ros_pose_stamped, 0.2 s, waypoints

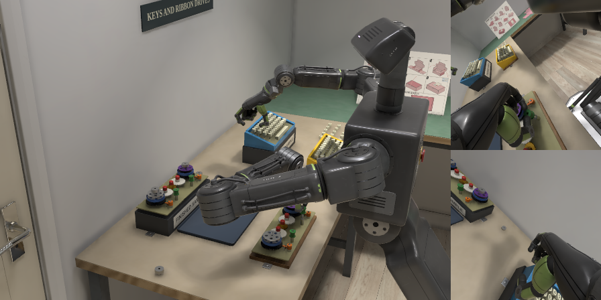R 520 -368 999, 1 0 -100, 98 18 1, 32, tips 15 14 109, 15 79 109, 6 44 74, -10 40 66, -21 39 59. L 230 -52 899, -3 1 -100, 2 100 1, 6, tips 16 -29 107, 19 -56 109, 6 -44 64, -10 -43 57, -22 -42 52. Base. Camera -98 1248 1687, 37 -83 -41, -91 -41 0
right_pose: {position: {x: 0.5200, y: -0.3678, z: 0.9986}, orientation: {x: 0.640, y: 0.768, z: 0.001, w: 0.003}}
right_gripper: {position: 0.0323}
right_thumb: {thumb_x: 0.0151, thumb_y: 0.0142, thumb_z: 0.1085}
right_index: {index_x: 0.0155, index_y: 0.0794, index_z: 0.1093}
right_middle: {middle_x: 0.0060, middle_y: 0.0437, middle_z: 0.0742}
right_ring: {ring_x: -0.0095, ring_y: 0.0404, ring_z: 0.0659}
right_little: {little_x: -0.0209, little_y: 0.0394, little_z: 0.0594}
left_pose: {position: {x: 0.2303, y: -0.0517, z: 0.8988}, orientation: {x: -0.010, y: -1.000, z: -0.007, w: 0.014}}
left_gripper: {position: 0.0061}
left_thumb: {thumb_x: 0.0164, thumb_y: -0.0292, thumb_z: 0.1068}
left_index: {index_x: 0.0185, index_y: -0.0561, index_z: 0.1089}
left_middle: {middle_x: 0.0062, middle_y: -0.0444, middle_z: 0.0643}
left_ring: {ring_x: -0.0099, ring_y: -0.0425, ring_z: 0.0575}
left_little: {little_x: -0.0220, little_y: -0.0417, little_z: 0.0523}
base: {forward: 0.0000, left: 0.0000, turn_left: 0.000}

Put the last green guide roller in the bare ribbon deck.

right_pose: {position: {x: 0.5201, y: -0.3679, z: 0.9985}, orientation: {x: 0.640, y: 0.768, z: 0.001, w: 0.003}}
right_gripper: {position: 0.0328}
right_thumb: {thumb_x: 0.0150, thumb_y: 0.0140, thumb_z: 0.1085}
right_index: {index_x: 0.0154, index_y: 0.0795, index_z: 0.1094}
right_middle: {middle_x: 0.0060, middle_y: 0.0438, middle_z: 0.0736}
right_ring: {ring_x: -0.0095, ring_y: 0.0404, ring_z: 0.0652}
right_little: {little_x: -0.0207, little_y: 0.0395, little_z: 0.0592}
left_pose: {position: {x: 0.2303, y: -0.0517, z: 0.8960}, orientation: {x: -0.010, y: -1.000, z: -0.007, w: 0.014}}
left_gripper: {position: 0.0000}
left_thumb: {thumb_x: 0.0158, thumb_y: -0.0312, thumb_z: 0.1050}
left_index: {index_x: 0.0197, index_y: -0.0500, index_z: 0.1054}
left_middle: {middle_x: 0.0062, middle_y: -0.0445, middle_z: 0.0643}
left_ring: {ring_x: -0.0100, ring_y: -0.0428, ring_z: 0.0574}
left_little: {little_x: -0.0217, little_y: -0.0417, little_z: 0.0522}
base: {forward: 0.0000, left: -0.0001, turn_left: 0.000}
